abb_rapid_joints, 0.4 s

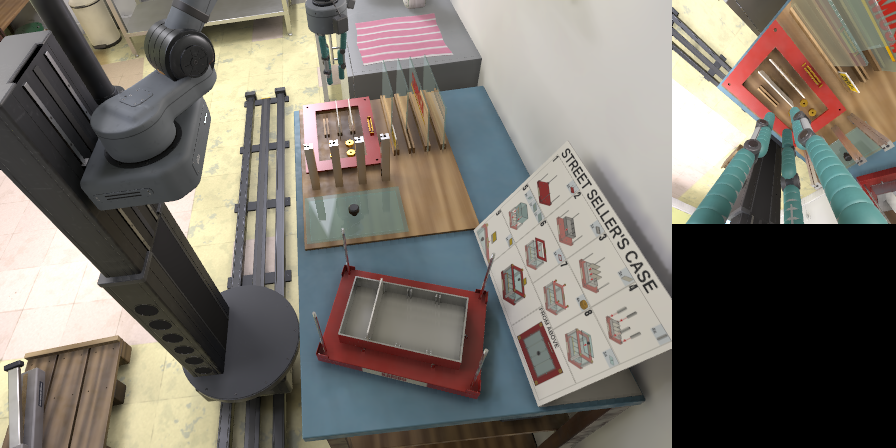R joints -52 12 40 99 -13 50 118, 452 372 211, -1 -1 -100, 100 -2 -1, 29. Torso joints 880. Base. Camera 444 -698 875, -3 63 -77, 99 -8 -10
MoveAbsJ [-52.4,12.4,39.5,98.7,-13.3,49.9,117.9], vmax, fine, tool0;
g_MoveTo 29.2;
Set_torso [880.0];
Set_base [0.0,0.0,0.0];

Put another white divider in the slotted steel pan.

MoveAbsJ [-54.4,12.3,53.7,95.5,-9.0,36.3,122.4], vmax, fine, tool0;
Set_base [0.0,0.1,0.0];
